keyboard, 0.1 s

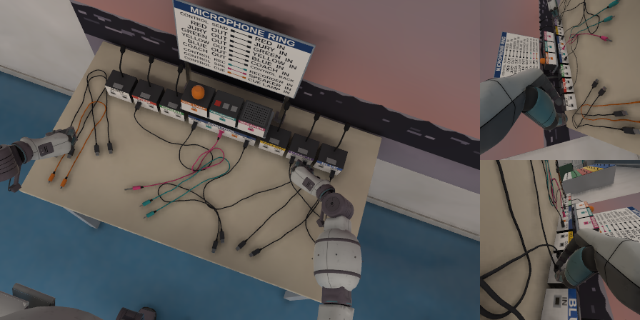R 336 1432 491, 20 70 69, -89 -17 42, 0, tips 18 44 152, 26 72 155, 9 55 79. L -488 1265 528, -13 70 70, -98 0 -19, 12, tips 21 -35 154, 23 -81 155, 8 -54 93. Base. Camera 1477, 7 94 34, 100 -7 0

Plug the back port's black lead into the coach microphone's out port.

R> d1 r1 w3 middle 0 0 -1
